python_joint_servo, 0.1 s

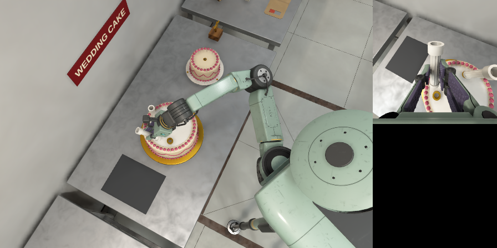R joints 36 102 -65 118 -85 77 38, 650 275 1021, 32 45 -83, 77 -63 -5, 19. Torso joints 607. Base. Camera 235 361 2097, 31 -20 -93, -63 -78 -4
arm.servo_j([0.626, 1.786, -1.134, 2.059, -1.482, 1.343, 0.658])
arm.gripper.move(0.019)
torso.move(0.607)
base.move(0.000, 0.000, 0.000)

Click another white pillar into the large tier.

arm.servo_j([0.827, 1.670, -1.079, 2.208, -1.541, 1.221, 0.563])
arm.gripper.move(0.001)
